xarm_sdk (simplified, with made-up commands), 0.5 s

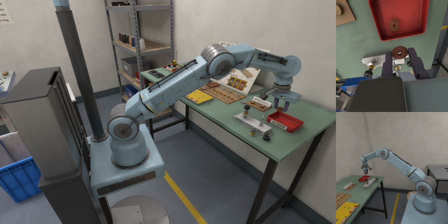R 751 -95 959, 16 3 -99, 20 -98 0, 32. Base. Camera 24 -607 1386, 29 81 -52, 93 -36 -3
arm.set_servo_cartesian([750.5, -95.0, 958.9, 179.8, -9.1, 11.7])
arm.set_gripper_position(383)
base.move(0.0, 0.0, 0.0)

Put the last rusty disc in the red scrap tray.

arm.set_servo_cartesian([811.2, -102.4, 911.6, 179.3, -19.9, 12.1])
arm.set_gripper_position(320)
